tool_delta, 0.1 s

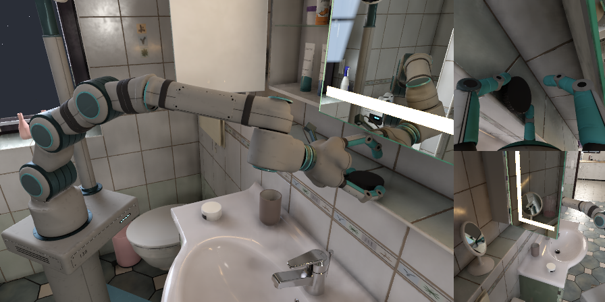R 338 336 617, 91 32 27, 41 -48 -78, 80, tips 0 -53 179, 37 21 177, -46 28 179. Camera 1500, -1 41 91, 100 2 0

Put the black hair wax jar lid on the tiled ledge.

R500500500500500500508t500495500i506503501m496502500
